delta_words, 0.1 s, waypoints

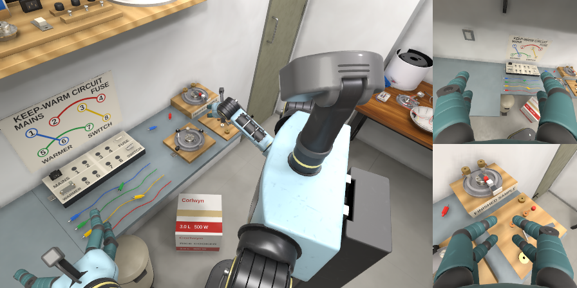R 72 867 970, -13 70 71, 98 0 18, 23, tips 19 -20 131, 19 20 131, -19 20 131, -19 -20 131. L -208 489 182, -62 46 63, 66 -12 74, 112, tips 19 66 131, 19 -66 131, -19 -66 131, -19 66 131. Base. Camera 976, 6 75 66, 100 -8 0

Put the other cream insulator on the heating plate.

R right 30 down 46 away 8 cw 16 tipright 1 open 1t500499500i500500500m500499500r500500500 L right 0 tipaway 0 B500500500
